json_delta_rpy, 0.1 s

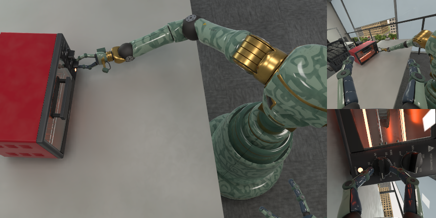R 345 -645 83, 83 -55 4, -9 -6 99, 25, tips 0 -18 96, 0 18 97. L 382 66 386, -21 -97 -7, -93 22 -29, 83, tips 0 50 96, 0 -49 97. Camera 583 -72 1014, -29 -24 -93, -64 77 1

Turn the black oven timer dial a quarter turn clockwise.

{"right": {"position": {"x": -11.7, "y": 12.2, "z": 1.1}, "rotation": {"roll": -0.7, "pitch": -0.6, "yaw": 0.0}, "grip": 0.54}}
